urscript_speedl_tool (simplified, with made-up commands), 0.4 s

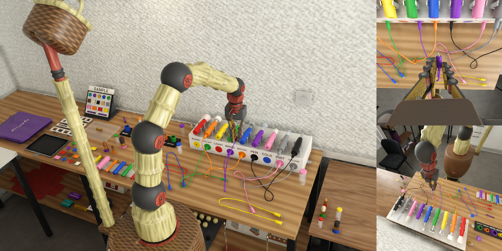R 112 1073 1419, -2 100 0, 91 2 -41, 12. Base. Camera 1319, -6 57 82, 99 11 0

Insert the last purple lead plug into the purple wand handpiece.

speedl(in_tool([0.116, 0.100, 0.186, 0.01, 0.01, 0.02]), a=5)
rq_move(255)
set_base([0.000, 0.000, 0.000])
